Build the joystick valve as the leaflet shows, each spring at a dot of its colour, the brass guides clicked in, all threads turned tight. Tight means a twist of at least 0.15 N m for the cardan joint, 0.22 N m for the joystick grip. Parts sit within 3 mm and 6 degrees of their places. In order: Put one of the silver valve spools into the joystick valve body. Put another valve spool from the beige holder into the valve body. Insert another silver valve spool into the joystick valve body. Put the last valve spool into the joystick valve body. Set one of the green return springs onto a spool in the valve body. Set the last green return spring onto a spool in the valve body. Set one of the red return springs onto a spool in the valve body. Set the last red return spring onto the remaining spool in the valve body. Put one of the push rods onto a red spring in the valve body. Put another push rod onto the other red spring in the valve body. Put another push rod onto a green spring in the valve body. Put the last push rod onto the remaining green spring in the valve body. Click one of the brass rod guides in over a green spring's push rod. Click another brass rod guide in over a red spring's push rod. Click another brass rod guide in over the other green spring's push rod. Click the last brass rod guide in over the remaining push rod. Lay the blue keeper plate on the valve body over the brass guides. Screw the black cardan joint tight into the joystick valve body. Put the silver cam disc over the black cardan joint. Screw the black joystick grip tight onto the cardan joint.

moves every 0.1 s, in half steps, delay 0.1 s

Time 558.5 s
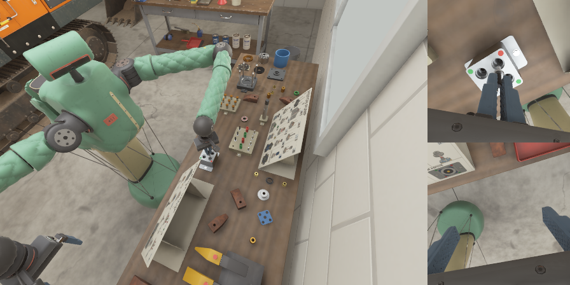C555 R377659254500600500459500409110e253631258 L477713377500600500408500460006e497652502

L500510503
L500524503
L500534503
L500532503e502516487
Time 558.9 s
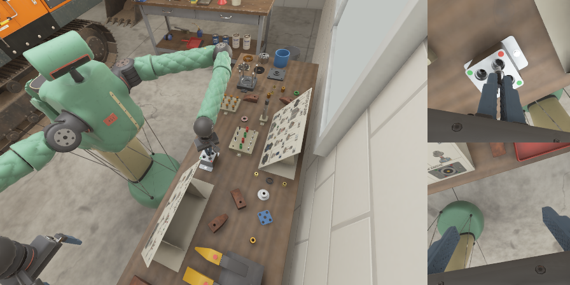C555 R377659254500600500459500409110e253631258 L477715377500600500408500460006e497653502

L498530504
L498528504
L498530504
L500530503
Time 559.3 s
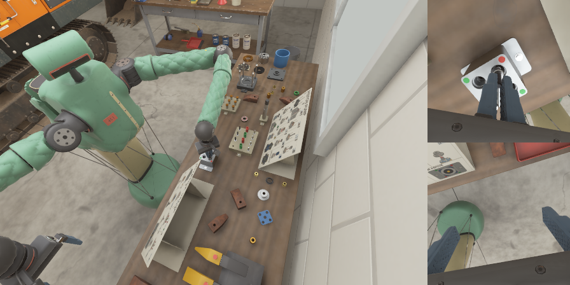C555 R377659254500600500459500409110e253630258 L477722378500600500408500460006e497656502

L499524501
L499516501500500500513
hold
L500500503
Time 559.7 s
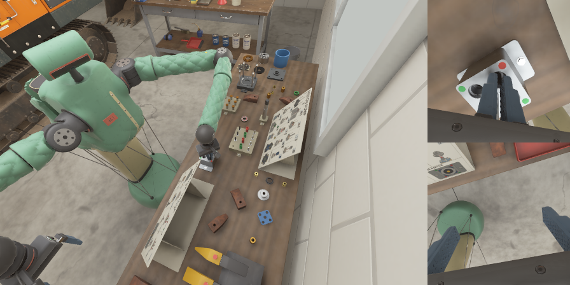C555 R377659254500600500459500409110e253630258 L477727377500600500408500460006e497659502

hold
hold
hold
hold
hold
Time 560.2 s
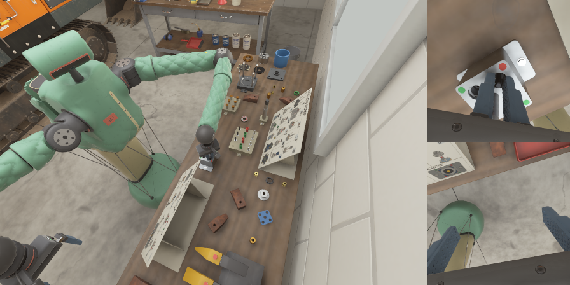C555 R377659254500600500459500409110e253630258 L477728378500600500408500460020e497659502

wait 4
L497498503
hold
L499498501
hold
hold
L498482504
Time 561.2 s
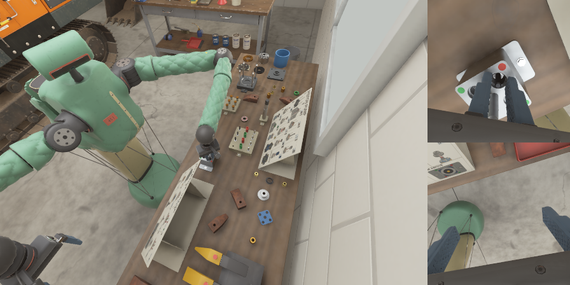C555 R377659254500600500459500409110e253630258 L477728377500600500408500460019e497660501

L498466504
L501446504e500474497
L505436509e499466499
L520424522
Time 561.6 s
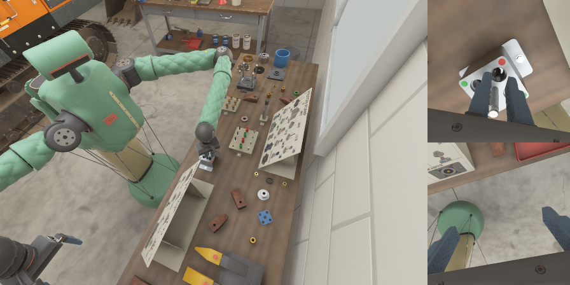C555 R377659254500600500459500409110e253630258 L477722378500600500408500460019e497657502

L538428538500500500503
L557452556
L568488568
L571516571e487512560
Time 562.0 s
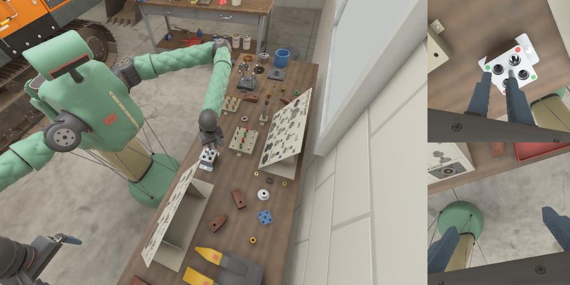C555 R377659254500600501459500409110e253630258 L484709384500600500408500460022e495650510

L569528570e488516557
L569532570e486520559
L569534570e486520550
L569536570
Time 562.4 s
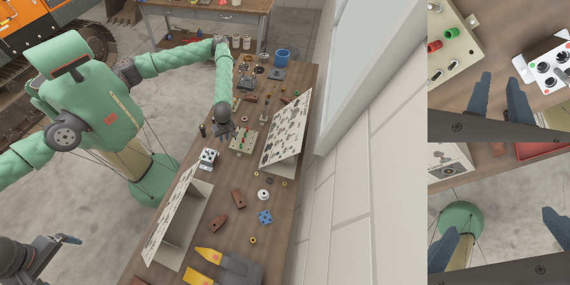C555 R377659254500600500459500409110e253630258 L499714398499600500408499460022e492653525

L567534564499500499500
L547540549
L530540532
L511524515
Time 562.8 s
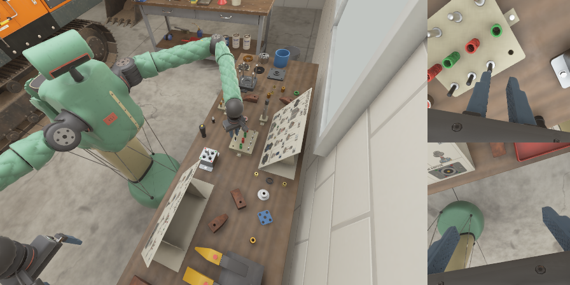C555 R377659254500600500459500409110e253630258 L512722411500600499408500460022e489658535

L503508506
hold
hold
L499516501
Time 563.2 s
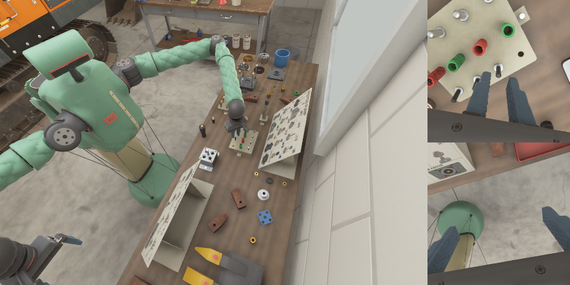C555 R377659254500600501459500409110e253630258 L513726412500600500408500460022e488659536

L499534501e506512486
L499538501
L500522503
hold
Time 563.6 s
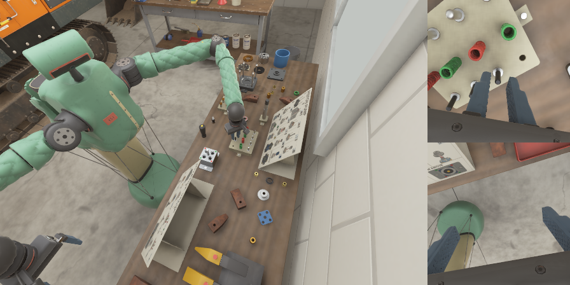C555 R377659254500600500459500409110e253630258 L513731412500600500408500460022e489661535

L499500501
L499498501500500500478
hold
hold
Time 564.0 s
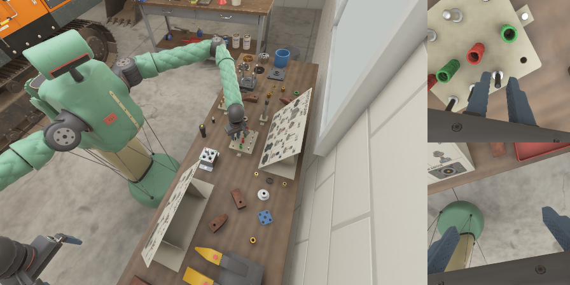C555 R377659254500600500459500409110e253630258 L513732412500600500408500460022e489661535

hold
hold
hold
L498494504
L500480503
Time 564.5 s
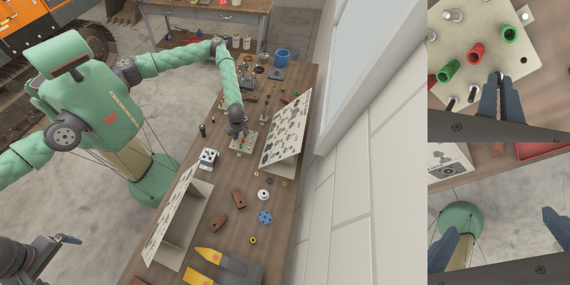C555 R377659254500600500459500409110e253630258 L513733412500600500408500460006e489661535

L499464501
L499448501
L496438501
L486436497
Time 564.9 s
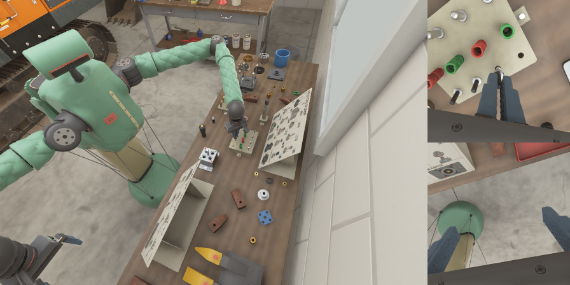C555 R377659254500600500459500409110e253630258 L513725412500600500408500460006e489659536

L469444487e507476480
L445460472e511482468
L424476458e514488460
L411488454e516494455
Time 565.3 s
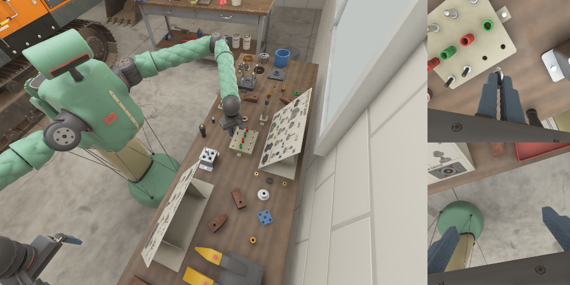C555 R377659254500600500459500409110e253630258 L506715407500600500408500460006e489654534

L409488454
L409484454
L409486454
L410488455e517492438
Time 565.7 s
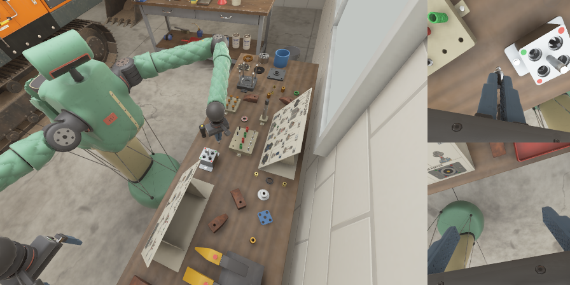C555 R377659254500600501459500409110e253630258 L490714399500600500408500460006e492653525

L420490460
L442504472
L463518483
L485518495
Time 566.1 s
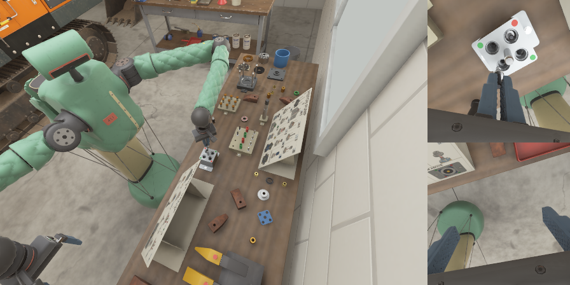C555 R377659254500600500459500409110e253630258 L473713390500600500408500460006e495651515

hold
hold
hold
L497512503
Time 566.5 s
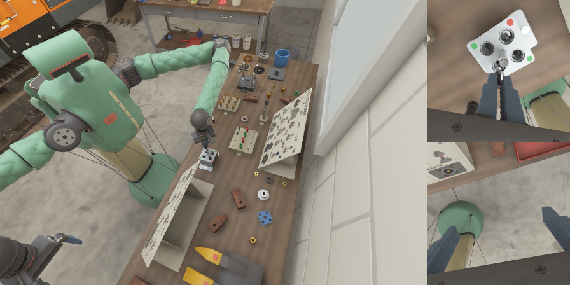C555 R377659254500600500459500409110e253630258 L472715389500600500408500460006e495653513

L499526501
L499534501
L500532503
L500532503
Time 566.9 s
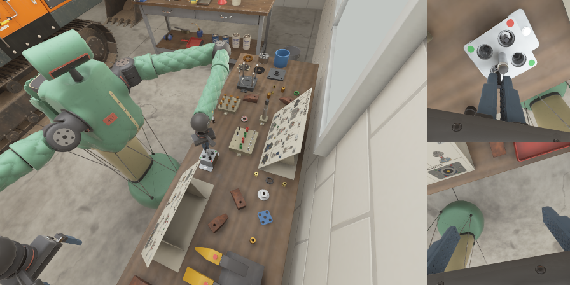C555 R377659254500600500459500409110e253630258 L472721389500600500408500460006e495656513

L498532504
L497526503
L499516501500498500513e502506487
L500506503
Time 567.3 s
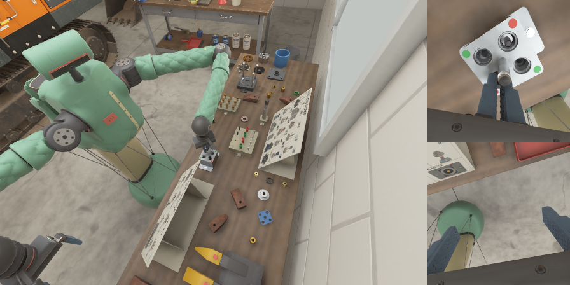C555 R377659254500600500459500409110e253630258 L472727389500600500408500460006e495659513

L500500503
hold
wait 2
L500482503
L501468504
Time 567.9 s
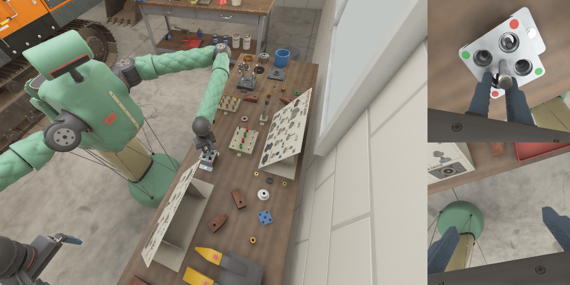C555 R377659254500600500459500409110e253630258 L472728389500600500409500459019e495659512

L509456510499496499500
L522458521500488500500
L545472537500476500500
L566490551500468500503e488498549
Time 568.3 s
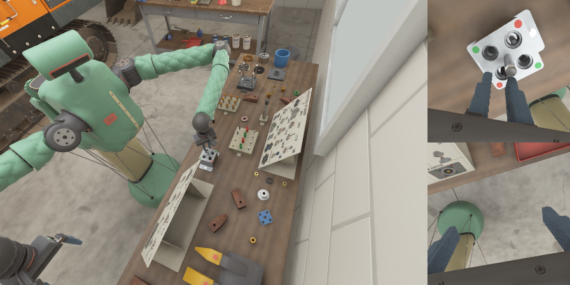C555 R377659254500600501459500409110e253630258 L474721391500600500410500456019e495656515

L577500557500462500500e486502553
L579502560500460500500e485504549
L577504560500460500500e484502550
L578504559501462499500e485504543
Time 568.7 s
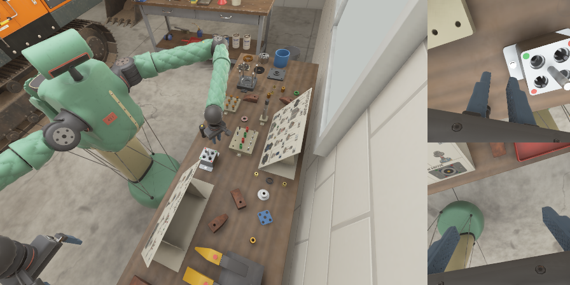C555 R377659254500600500459500409110e253629258 L489720401500600500424500435022e492655527

L577500557501462499500
L578500559500462500500
L577506560500462500500
L574506557499462499500
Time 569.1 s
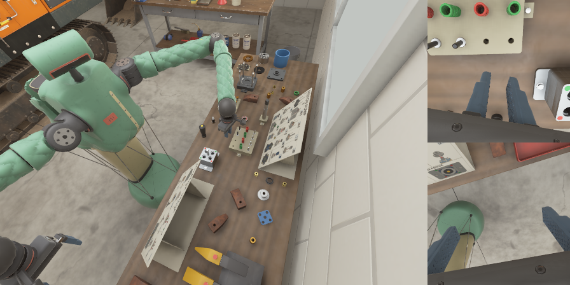C555 R377659254500600501459500409110e253631258 L505721412500600500444500417022e488656537

L556516543500472497500e494506514
L534526528500482500500
L515518513
hold
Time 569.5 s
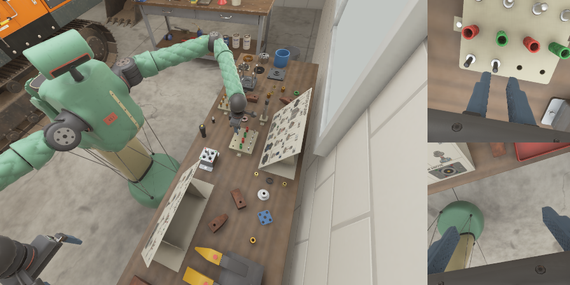C555 R377659254500600500459500409110e253630258 L517725421500600500462500407022e485658543

L500498503
hold
L498502504
L500518503
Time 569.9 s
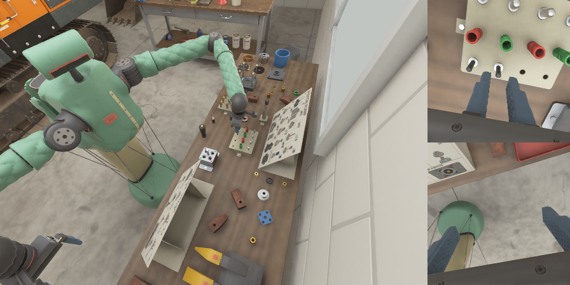C555 R377659254500600500459500409110e253630258 L517726422500600500463500407022e485658544

L500534503
L500532503
L497522503
L497508503
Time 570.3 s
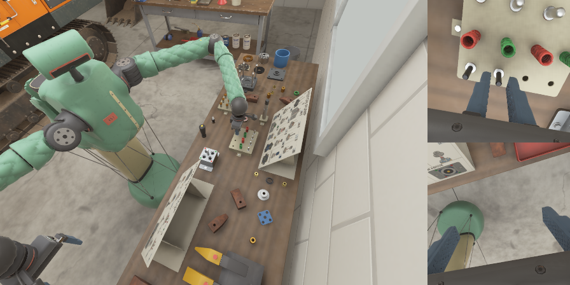C555 R377659254500600500459500409110e253630258 L518731422500600500463500407022e485661543

L497502503
hold
L500498503500500500478
hold
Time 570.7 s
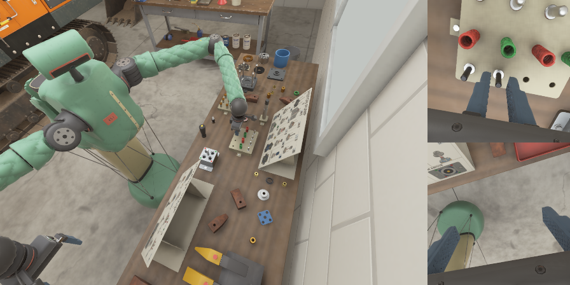C555 R377659254500600500459500409110e253630258 L517732422500600500463500407022e485661543

hold
hold
L499490501
L499474501
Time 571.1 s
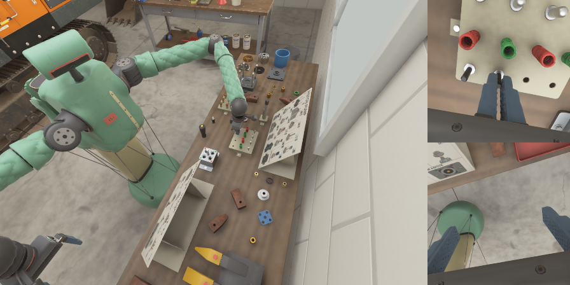C555 R377659254500600500459500409110e253630258 L517732422500600500463500407006e485661543

L500454503e503480492
L498442504
L492436497499496499500
L481440485500488500500
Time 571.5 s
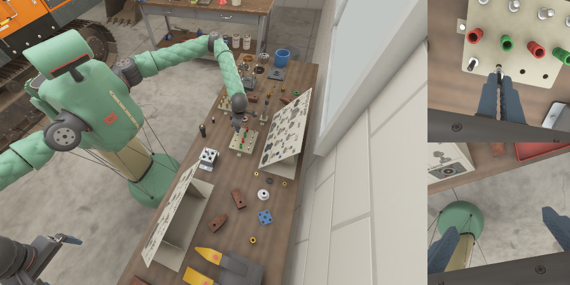C555 R377659254500600500459500409110e253630258 L517723422500600500463500407006e485658544

L466452469500478500500
L450472454500470500500e519488456
L437486444500464500500e522490444
L437490441500462500500e522492444
